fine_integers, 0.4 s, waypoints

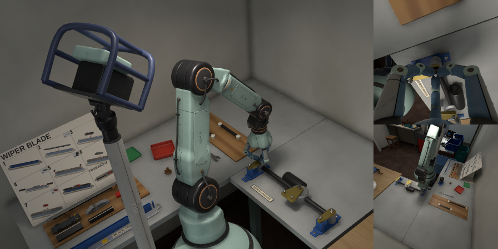R 122 -330 55, 0 0 -100, -59 -81 0, 8, tips 0 -12 132, 10 6 132, -11 6 132. Base. Camera -1026 301 1227, 77 -24 -59, -39 -91 -13
12210,-32967,5488,-29833,9793,-71,783,0,-1157,13165,974,626,13188,-1099,616,13201,0,0,0

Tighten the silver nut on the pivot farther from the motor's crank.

12124,-32924,5484,-22214,22217,-62,0,0,-537,12773,97,70,12488,-81,37,12448,-13,0,0
